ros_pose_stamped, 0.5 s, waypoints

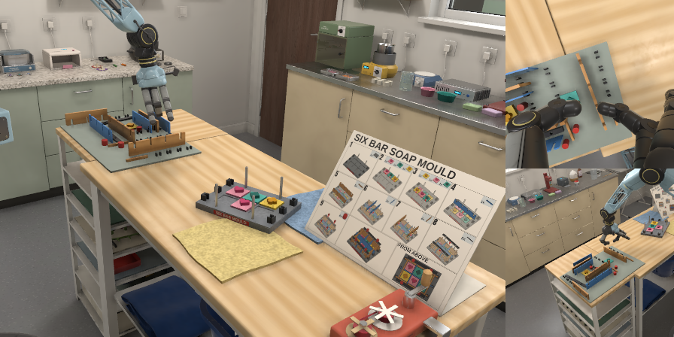R 780 -17 140, 8 -16 -98, -65 -76 7, 25, tips 0 -25 158, 30 125 157, 0 23 160, -30 125 157. Camera -442 -1201 681, 77 49 -40, 55 -83 5
pose: {position: {x: 0.7796, y: -0.0171, z: 0.1397}, orientation: {x: 0.936, y: -0.341, z: 0.066, w: 0.059}}
gripper: {position: 0.0246}
thumb: {thumb_x: 0.0000, thumb_y: -0.0252, thumb_z: 0.1577}
index: {index_x: 0.0303, index_y: 0.1246, index_z: 0.1568}
middle: {middle_x: 0.0000, middle_y: 0.0227, middle_z: 0.1603}
ring: {ring_x: -0.0303, ring_y: 0.1247, ring_z: 0.1568}

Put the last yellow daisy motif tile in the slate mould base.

pose: {position: {x: 0.8537, y: 0.1796, z: 0.1296}, orientation: {x: 0.975, y: -0.178, z: 0.097, w: 0.086}}
gripper: {position: 0.0249}
thumb: {thumb_x: 0.0000, thumb_y: -0.0248, thumb_z: 0.1581}
index: {index_x: 0.0303, index_y: 0.1244, index_z: 0.1570}
middle: {middle_x: 0.0000, middle_y: 0.0226, middle_z: 0.1604}
ring: {ring_x: -0.0303, ring_y: 0.1249, ring_z: 0.1566}
